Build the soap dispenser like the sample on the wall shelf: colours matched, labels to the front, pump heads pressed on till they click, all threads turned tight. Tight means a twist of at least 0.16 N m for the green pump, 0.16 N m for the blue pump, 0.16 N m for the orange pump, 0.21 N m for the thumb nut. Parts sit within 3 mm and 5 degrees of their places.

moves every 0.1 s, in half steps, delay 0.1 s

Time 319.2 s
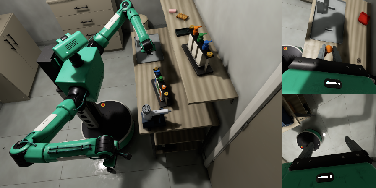C556 R447733307500600499489500401110e354688307 L493761530505580560600493502024e455694583

L512470392508534504500e544442391
L511470390509534503500e535444386
L517474391509532503500e526446380
L522476392510530500500e524462384
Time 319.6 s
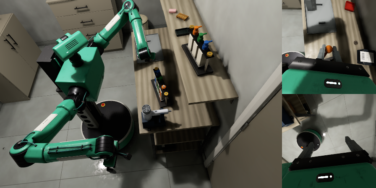C556 R447733307500600499489500401110e354688306 L496754505518576562597496476024e464681559

L528480393510526500500e525486390
L533488397509522499500e515482385
L538492398508518497500e505478377
L543492397507516495500e508496382
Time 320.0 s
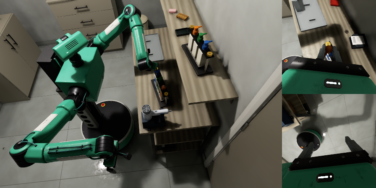C556 R448733307500600499489499401110e354688307 L503751481530571564591499458024e468674532

L549496395508514494500e513518389
L551500399508512494500e512528392
L546502409507512495500e507530405
L540500421504510495500e502528418
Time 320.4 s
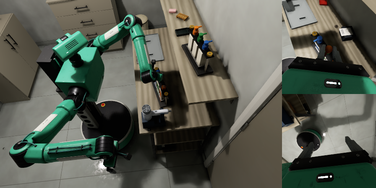C556 R447733307500600500489500401110e354688307 L513750457538566565586500450024e470676507

L525498448502506496500
L517498471502504496500
L508498490
hold
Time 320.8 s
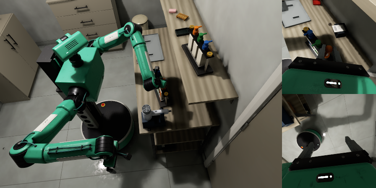C556 R447733307500600500489500401110e354688307 L519751446542564565584499446024e470680494

hold
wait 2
L498498504
L497500507
hold
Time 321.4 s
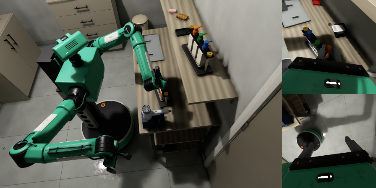C556 R447733307500600500489500401110e354688307 L519751446542564565584499446024e470680494

L498498504
hold
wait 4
L498498501497512500500
L498500501496524501500
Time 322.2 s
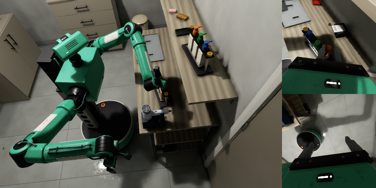C556 R447733307500600500489500401110e354688307 L519751447542564565584499446024e470680494

L498500501493534500500
L498500501491540501500
L498498501493534500500
L497498500497522500500
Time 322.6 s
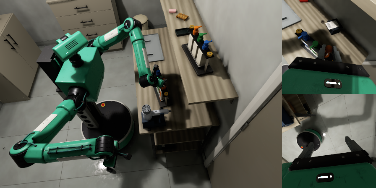C556 R447733307500600500489500401110e354688307 L519751446556566550569496427024e470677503

L497498500499510498500
hold
hold
hold
